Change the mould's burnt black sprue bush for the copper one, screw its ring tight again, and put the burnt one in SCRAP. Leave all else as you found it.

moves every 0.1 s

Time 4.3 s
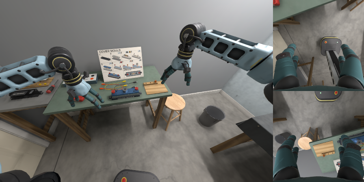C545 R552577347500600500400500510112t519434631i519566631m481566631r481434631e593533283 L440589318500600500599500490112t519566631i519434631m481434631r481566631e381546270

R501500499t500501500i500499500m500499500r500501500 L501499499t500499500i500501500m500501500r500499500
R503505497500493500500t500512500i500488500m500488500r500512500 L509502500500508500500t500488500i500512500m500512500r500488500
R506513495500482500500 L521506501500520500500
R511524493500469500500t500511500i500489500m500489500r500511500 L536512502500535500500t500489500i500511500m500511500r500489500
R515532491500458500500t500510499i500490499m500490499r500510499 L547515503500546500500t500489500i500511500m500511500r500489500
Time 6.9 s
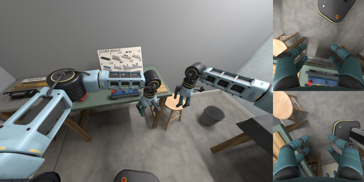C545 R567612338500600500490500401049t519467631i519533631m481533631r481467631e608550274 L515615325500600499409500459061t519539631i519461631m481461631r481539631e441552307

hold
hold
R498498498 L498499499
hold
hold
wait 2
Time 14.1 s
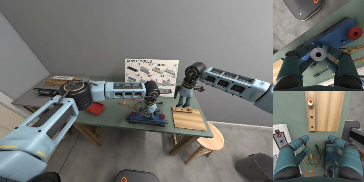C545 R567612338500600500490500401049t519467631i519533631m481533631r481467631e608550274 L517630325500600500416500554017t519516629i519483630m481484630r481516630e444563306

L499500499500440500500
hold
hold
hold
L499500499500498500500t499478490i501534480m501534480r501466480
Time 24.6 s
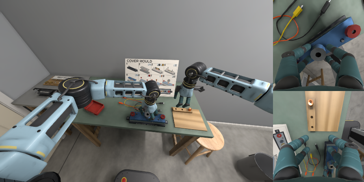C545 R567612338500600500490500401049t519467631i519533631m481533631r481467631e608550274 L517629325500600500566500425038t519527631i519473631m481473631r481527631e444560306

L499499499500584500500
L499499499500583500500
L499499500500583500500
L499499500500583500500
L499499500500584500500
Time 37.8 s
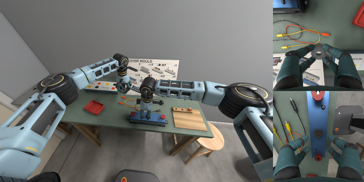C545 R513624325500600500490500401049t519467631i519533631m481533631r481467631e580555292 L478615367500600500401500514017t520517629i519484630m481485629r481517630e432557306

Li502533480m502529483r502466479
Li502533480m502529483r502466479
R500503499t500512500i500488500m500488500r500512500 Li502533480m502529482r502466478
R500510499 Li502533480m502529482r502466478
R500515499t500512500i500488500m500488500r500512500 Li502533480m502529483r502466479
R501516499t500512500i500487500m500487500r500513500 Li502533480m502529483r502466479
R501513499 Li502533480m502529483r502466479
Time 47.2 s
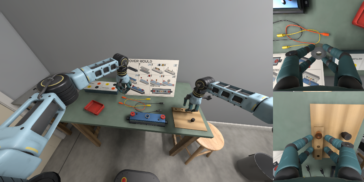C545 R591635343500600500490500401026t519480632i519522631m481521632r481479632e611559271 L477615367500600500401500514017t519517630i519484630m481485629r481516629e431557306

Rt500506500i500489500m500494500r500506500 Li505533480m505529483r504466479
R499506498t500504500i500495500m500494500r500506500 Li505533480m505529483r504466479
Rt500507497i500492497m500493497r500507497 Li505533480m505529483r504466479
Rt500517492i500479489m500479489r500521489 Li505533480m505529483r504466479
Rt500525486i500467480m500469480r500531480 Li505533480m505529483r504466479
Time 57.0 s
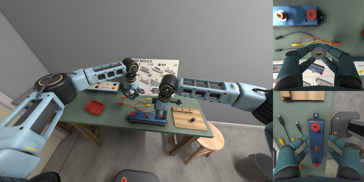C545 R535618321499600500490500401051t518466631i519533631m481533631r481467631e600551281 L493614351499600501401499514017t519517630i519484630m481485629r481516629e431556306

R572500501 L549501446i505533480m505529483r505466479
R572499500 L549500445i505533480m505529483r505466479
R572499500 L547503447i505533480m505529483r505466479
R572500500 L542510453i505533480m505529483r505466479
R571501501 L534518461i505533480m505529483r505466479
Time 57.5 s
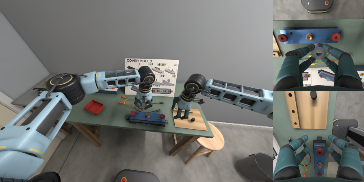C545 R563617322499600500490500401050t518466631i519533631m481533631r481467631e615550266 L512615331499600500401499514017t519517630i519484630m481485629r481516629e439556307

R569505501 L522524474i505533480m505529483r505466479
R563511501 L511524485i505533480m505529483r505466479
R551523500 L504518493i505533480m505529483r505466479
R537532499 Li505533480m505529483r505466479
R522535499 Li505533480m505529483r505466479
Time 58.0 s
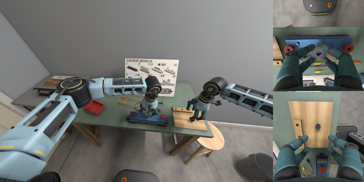C545 R585622323499600500490500401050t518466631i519533631m481533631r481467631e621553256 L517623325500600500401500514017t519517630i519484630m481485629r481516629e443560307

R511532499e499505503 Li505533480m505529483r505466479
R503521499e498502504 Li505533480m505529483r505466479
R500511499e498500504 Li505533480m505529483r505466479
Re499501502 Li505533480m505529483r505466479
Li505533480m505529483r505466479
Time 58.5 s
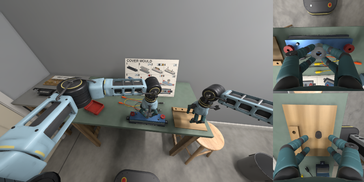C545 R589632323500600500490500401050t518466631i519533631m481533631r481467631e621555256 L517624325500600500401500514017t519517630i519484630m481485629r481516629e443560306

Li505533480m505529483r505466479
Li505533480m505529483r505466479
Li505533480m505529483r505466479
Li505533480m505529483r505466479
R498499499 L498499500i505533480m505529483r505466479
Li505533480m505529483r505466479
R498498500 Li505533480m505529483r505466479
L498499499i505533480m505529483r505466479
Li505533480m505529483r505466479
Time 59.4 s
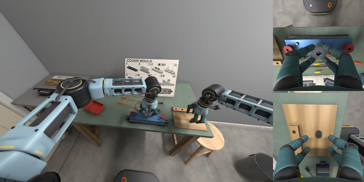C545 R589631323500600500490500401050t518466631i519533631m481533631r481467631e620555256 L517623325500600500401500514017t519517630i519484630m481485629r481516629e443560306

R499499499 Li505533480m505529483r505466479
Li505533480m505529483r505466479
Li505533480m505529483r505466479
L499503500i505533480m505529483r505467479
L499508500i505533480m505529483r505467479
L499512500i505533480m505529483r505466479
L500513499i505533480m505529483r505466479
L500511499i505533480m505529483r505466479
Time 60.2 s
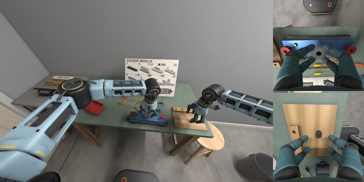C545 R589632323500600500490500401050t518466631i519533631m481533631r481467631e620555256 L517626325500600500401500514017t519517630i519484630m481485629r481516629e443562306

L500510499i505533480m505529483r505467479
L499508499500504500500i505532480m505529483r505467479
L499508499499510500500i505533480m505529483r505467479
L499508499499522500500i505533480m505529483r505467480
L499508499499536500500t500480490i500532481m500530482r500469482
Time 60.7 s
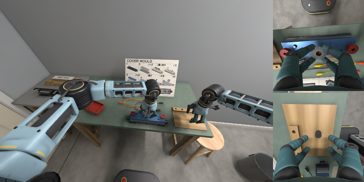C545 R589632323500600500490500401050t518466631i519533631m481533631r481467631e621555257 L518627326500600501402500522017t519517629i519484630m481485629r481516629e444562307

L499508499499553500500
L499508499499567500500
L499507499499576500500
L499507499499581500500
L499507500499583501500
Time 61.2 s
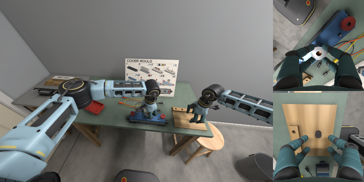C545 R589632323500600500490500401050t518466631i519533631m481533631r481467631e621555257 L518628326500600501450500587016t520516629i519484630m481486629r481516629e444562307

L499507500499584501500
R499500500 L499507500499585501500
L499507500499585500500
L499507500500585500500
L499507500500584500500
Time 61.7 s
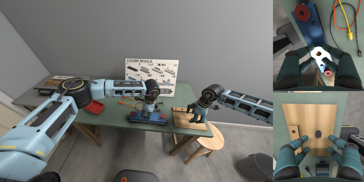C545 R589632323500600500490500401050t518466631i519533631m481533631r481467631e621555257 L518628326500600500556500583016t520516628i519483630m481485629r481516628e444561307

L500507500500584501500
L500507500500584501500
L500507500500584501500
L500507500500584500500
L500507500500584500500
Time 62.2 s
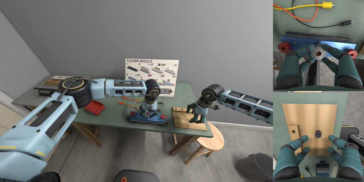C545 R589632323500600500490500401050t518466631i519533631m481533631r481467631e621555257 L518628326500600499599500488016t520515628i519483630m481485629r481515628e445560307

L500507500500585500500
L500507500501585499500
L500507500500585499500
L500507499500584499500
L500507499500584500500
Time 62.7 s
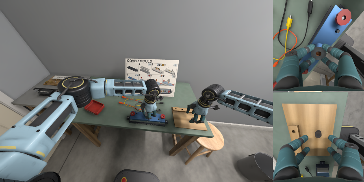C545 R589632323500600500490500401050t518466631i519533631m481533631r481467631e621555257 L517628326500600499533500406016t520515628i519483630m481485629r481515628e445559307

L501507499500584499500
L500507499500585499500
L500507499500585499500
L500507499500584499500
L500507499500567500500
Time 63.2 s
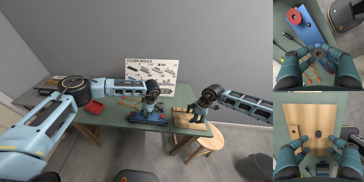C545 R589632323500600500490500401050t518466631i519533631m481533631r481467631e621555257 L517628326499600500430500428016t520515628i519483630m481485629r481516628e445559307

L500507499499543500500
hold
hold
hold
hold
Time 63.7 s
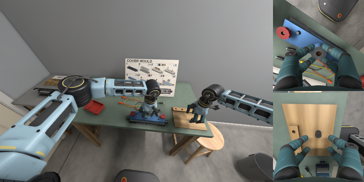C545 R589632323500600500490500401050t518466631i519533631m481533631r481467631e621555257 L517628326499600500409499458016t520516628i519483630m481485629r481516628e445559307

L500506499t499484492i500530483m500527485r500471485
L500505499499499499500t499492497i500515494m500513495r500486495
L500505499499495499500t500501500i500499500m500499500r500501500e501500500
L499505498499489499500t500502500i500497500m500497500r500502500
L499505498500476500500t500504500i500495500m500495500r500503500
L499505498500461500500t499506501i500493500m500492501r500506501
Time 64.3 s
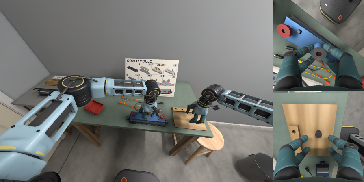C545 R589632323500600500490500401050t518466631i519533631m481533631r481467631e621555257 L517629326499600500413499450023t521519629i519480630m481482629r481519629e445558307

L499502498500444500500t499508502i500492501m500491502r500508502
L499500498500430500500t499508502i500493501m500492502r500509502
L498499498501422500500t499504501i500497501m500495501r500508502
L498499499501418500500m500498501r500502501
L498500499501417500500
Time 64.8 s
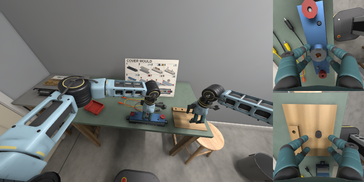C545 R589632323500600500490500401050t518466631i519533631m481533631r481467631e620555256 L517629325499600500472499404039t519528631i519473631m481473631r481529631e445559307

L499500500501416500500r500498500
L499500499501416500500
L499499499501416500500
R499499499 L499499499501416500500
L499500499500416499500
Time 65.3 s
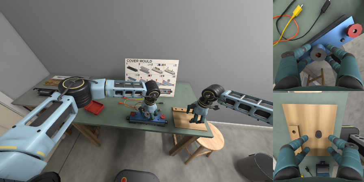C545 R588632323500600500490500401050t518466631i519533631m481533631r481467631e620555256 L517629325499600500581501441038t519528631i519473631m481473631r481527631e444560306

L499500499500416500500
L499500499500416500500
L499500499500416500500
L499500499501416500500
L499499499501416500500e500499500
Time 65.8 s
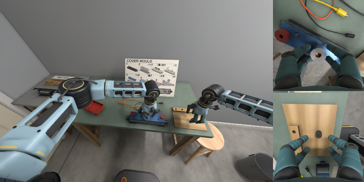C545 R588632323500600500490500401050t518466631i519533631m481533631r481467631e620555256 L517629325500600499589500546038t519528631i519473631m481473631r481527631e444561306

L499499499501416501500
L499499499500416500500
L499500499500417500500
L499500499500417500500
L499500499500416500500
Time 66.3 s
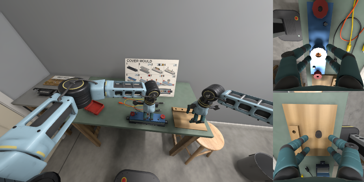C545 R588632323500600500490500401050t518466631i519533631m481533631r481467631e620555256 L517629325500600500509500600038t519528631i519473631m481473631r481527631e444561306

L499500499500416500500
L499499499500416500500
L499499499500416500500
L499499499500420500500
L499500499500441500500
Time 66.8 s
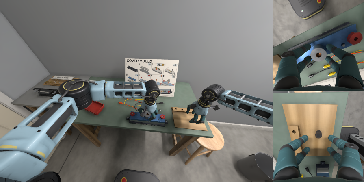C545 R589632323500600500490500401050t518466631i519533631m481533631r481467631e620555256 L517629325500600500410500543038t519528631i519473631m481473631r481527631e444562306

L499500499500465500500
hold
hold
hold
hold
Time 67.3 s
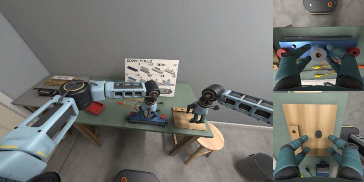C545 R588632323500600500490500401050t518466631i519533631m481533631r481467631e620555256 L517629325500600500401500513038t519528631i519473631m481473631r481527631e444563306

Lt500495500i500506500m500506500r500494500
L498499499500502500500t500489500i500511500m500511500r500489500
L498499499500505500500t500498500i500503499m500504499r500496499
L499499499500510500500t500490497i500516495m500517494r500484495
L499500499500524500500t500496500i500501500m500501500r500499500
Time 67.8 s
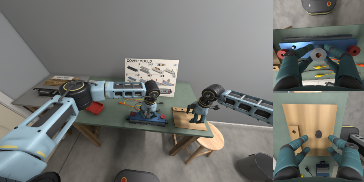C545 R588632323500600500490500401050t518466631i519533631m481533631r481467631e620555256 L517629325500600499402500520022t519519630i519481630m481481630r481519630e444563306

L499500499500539500500t500491498i500513496m500514496r500487496
L499499499500556500500t499487496i500522491m500523491r500477491
L499500499500569499500t499484493i500528487m500528487r500472487
L499500499500578499500t499482492i500530485m500530484r500470485
L499499499500582499500t500480491i500532482m500533482r500467482
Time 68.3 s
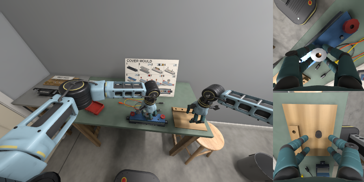C545 R588632323500600500490500401050t518466631i519533631m481533631r481467631e620555256 L517629325500600500445500584018t519517630i519483630m481483630r481518630e444562306

L499499499500583500500t500479489i500535479m500535478r500464478
L499499499500583500500m500535479
L499499499500584500500t499479490
L499499499500584500500t498480491
L499499499500584500500
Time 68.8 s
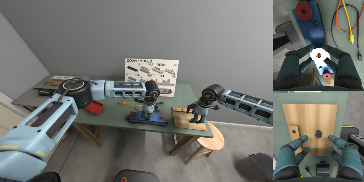C545 R589632323500600500490500401050t518466631i519533631m481533631r481467631e620555256 L517630325500600499541501591016t520516629i519483630m481484630r481517630e444561306

L499499499500584500500
L499499499500584499500
L499499499500584499500
L499499499500584499500
L499499499500584500500
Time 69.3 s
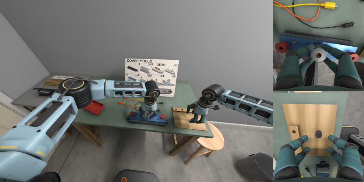C545 R589632323500600500490500401050t518466631i519533631m481533631r481467631e620555256 L517630325500600500600500493016t519516629i519483630m481483630r481518630e444561306

L499500499500584500500
L499500499500584500500
L499500499500584499500
L499500499499584499500
L499500499499583500500
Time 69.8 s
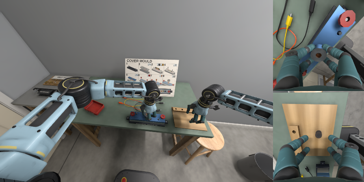C545 R589632323500600500490500401050t518466631i519533631m481533631r481467631e620555256 L517630325500600500538500407016t519516629i519483630m481483630r481517630e444560306

L499500499500583500500
L499500499500584500500
L499500499500584500500
L499500499499584500500
L499500499499580500500
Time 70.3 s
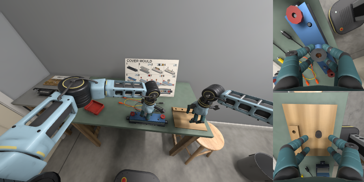C545 R588632323500600500490500401050t518466631i519533631m481533631r481467631e620555256 L517630325500600500434500425016t519516629i519483630m481483630r481518630e444559307

L498500499499559500500
L498500499500535500500
hold
hold
hold
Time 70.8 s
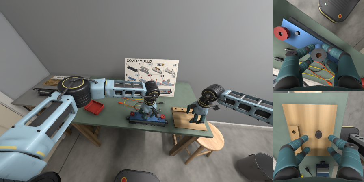C545 R588632323500600500490500401050t518466631i519533631m481533631r481467631e620555256 L517630325500600500409500457016t519516629i519483630m481483630r481517630e444559307

hold
L499499499t499485494i500527486m500527486r500472486
L499498499500498500500t500495498i500510496m500510496r500490496
L499498499500495500500t500501500i500499500m500499500r500501500
L498498499500489500500t500503500i500497500m500497500r500503500
L498498499500476500500t500504500i500495500m500496500r500505500
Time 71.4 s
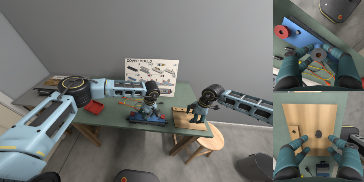C545 R588632323500600500490500401050t518466631i519533631m481533631r481467631e620555256 L517630325500600500412500452022t520519630i519480630m481480631r481520630e444559306

L499498499500461500500t499508501i500492500m500492500r500507500e501497500
L499499499500444500500t499509501i500492500m500492500r500507500
L499500499500431500500t499506501m500494500
L499500499500423500500i500498501m500498501r500502501
L499500499500419500500
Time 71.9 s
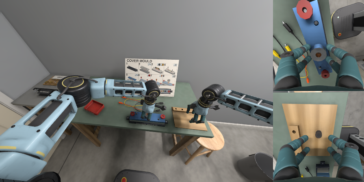C545 R588631323500600500490500401050t518466631i519533631m481533631r481467631e620555256 L517629325499600499473499404039t519527631i519472631m481472631r481527631e444558307

L499499499501417500500
L498499498501416500500
L498499498501416500500
L499499499500416500500
L499500499500416500500
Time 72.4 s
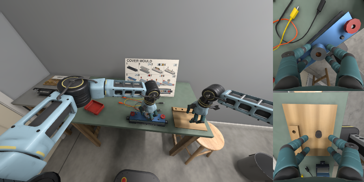C545 R589631323500600500490500401050t518466631i519533631m481533631r481467631e620555256 L517629325500600500574500433038t519527631i519473631m481473632r481527631e444559307

L499500499500416500500
L499500499501417500500
L499499499501417500500
L499499499501417500500
L499499499500416500500
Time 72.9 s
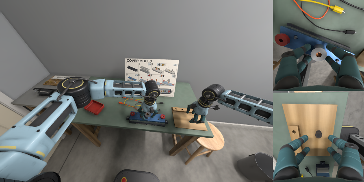C545 R588631323500600500490500401050t518466631i519533631m481533631r481467631e620555256 L517629325500600500593500536038t519527631i519473631m481473632r481527631e444560307

L499499499500416500500
L499500499500416500500
L499500499500416500500
L499500499500416500500
L499499499500416500500
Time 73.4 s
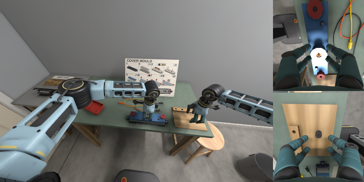C545 R588631323500600500490500401050t518466631i519533631m481533631r481467631e620555256 L517629325500600500509500600038t519527631i519473631m481473632r481527631e444561306

L499499499500417500500e502500500
L499499499500417500500
L499499499500417500500
L499500499500416500500
L499500499500420500500
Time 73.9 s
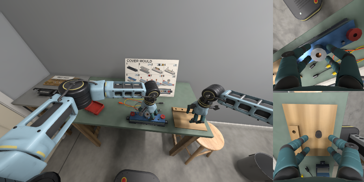C545 R589632323500600500490500401050t518466631i519533631m481533631r481467631e620555256 L517629325500600500415500552038t519527631i519473631m481473632r481527631e444562306

L499500499500441500500
L499499499500465500500
hold
hold
hold
